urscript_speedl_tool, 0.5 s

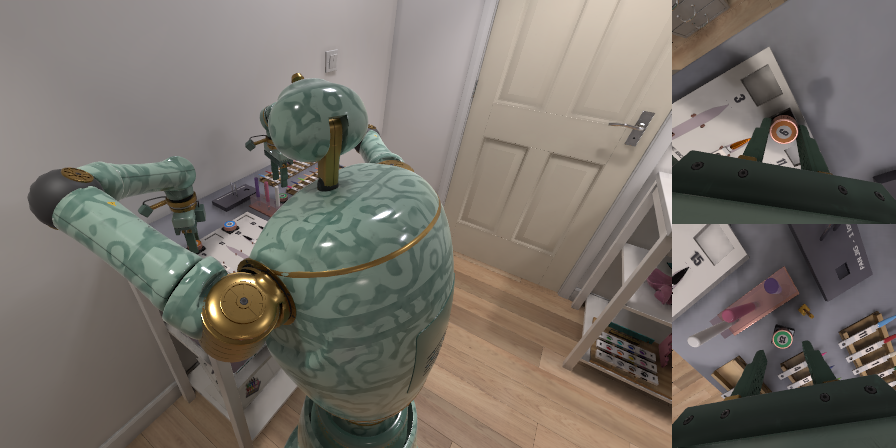R -170 540 985, 0 100 -1, -58 1 82, 50. L -366 586 696, 0 100 0, -26 0 97, 36. Base. Camera 625, 2 59 81, 100 -3 0

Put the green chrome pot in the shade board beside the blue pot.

speedl(in_tool([-0.002, -0.002, 0.040, 0.00, 0.00, 0.00]), a=5) # right
rq_move(146) # right
speedl(in_tool([0.001, -0.001, 0.004, 0.00, 0.00, 0.58]), a=5) # left
rq_move(205) # left
set_base([0.000, 0.000, 0.000])
